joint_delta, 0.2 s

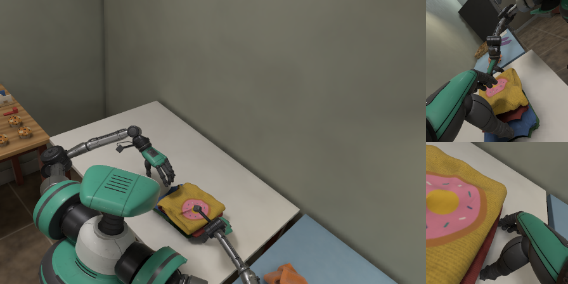R joints 103 72 -94 134 51 -65 82, 496 -176 22, 3 20 -98, 99 -13 0, 93, tips 15 -7 124, 20 101 125, 4 101 125, -12 102 122, -28 101 104. L joints 80 59 -48 109 127 -74 -48, 459 110 168, -2 -34 -94, 7 94 -34, 93, tips 15 7 124, 21 -101 125, 4 -101 125, -12 -101 122, -28 -100 105. Torso joints 140. Base. Camera -355 -477 1197, 71 33 -61, 54 -82 18

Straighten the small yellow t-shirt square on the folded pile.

R498489501499496494509501t500499499i500500500m501501500r500499500l499500501 L500500500500500500500499t500500500i500499500m499499500r500500500l500499500 B500500500
